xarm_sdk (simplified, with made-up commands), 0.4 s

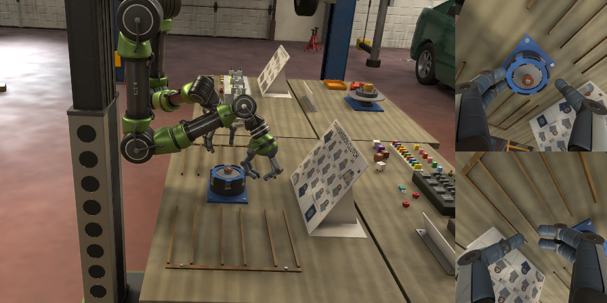R 448 -244 1007, 0 0 -100, -87 50 0, 19, tips 0 -18 130, 12 17 131, -12 18 131. L 324 41 998, 10 -1 -99, 79 61 7, 78, tips 0 48 145, 12 -47 146, -12 -47 146. Base. Camera 295 -1529 1650, 3 92 -40, 100 -1 5
right.set_servo_cartesian([447.9, -244.2, 1006.9, -179.8, -0.1, -119.7])
right.set_gripper_position(126)
right.move_thumb(0.0, -18.3, 129.7)
right.move_index(11.5, 17.4, 130.7)
right.move_middle(-11.5, 17.5, 130.5)
left.set_servo_cartesian([324.2, 41.5, 998.5, 176.0, 4.1, 127.6])
left.set_gripper_position(528)
left.move_thumb(0.0, 48.1, 145.1)
left.move_index(11.5, -47.4, 146.3)
left.move_middle(-11.5, -47.3, 146.3)
base.move(0.0, 0.0, 0.0)

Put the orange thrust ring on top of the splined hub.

right.set_servo_cartesian([448.3, -244.1, 1006.9, -179.8, 0.0, -119.7])
right.set_gripper_position(125)
right.move_thumb(0.0, -18.4, 129.6)
right.move_index(11.5, 17.4, 130.6)
right.move_middle(-11.5, 17.5, 130.7)
left.set_servo_cartesian([306.2, 64.7, 1036.0, 176.0, 3.8, 127.7])
left.set_gripper_position(537)
left.move_thumb(0.0, 49.0, 145.1)
left.move_index(11.5, -47.7, 146.4)
left.move_middle(-11.5, -47.8, 146.5)
base.move(0.0, -0.2, 0.0)
